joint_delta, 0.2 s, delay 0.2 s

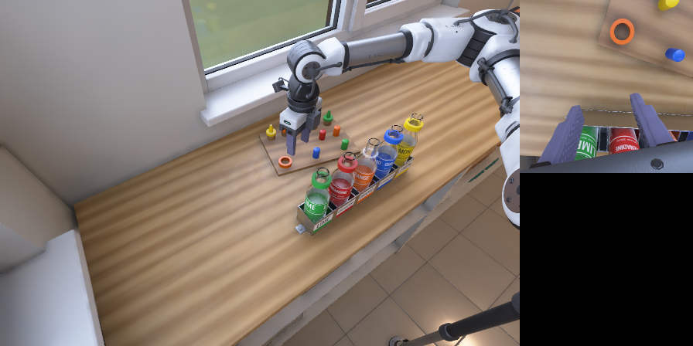R joints 43 97 -90 116 -84 87 -129, 664 114 176, 0 0 -100, 37 -93 0, 53. Torso joints 690. Base. Camera 248 426 661, 59 -28 -76, -47 -88 -4

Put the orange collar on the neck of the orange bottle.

R464448428370434455407500 B500500500
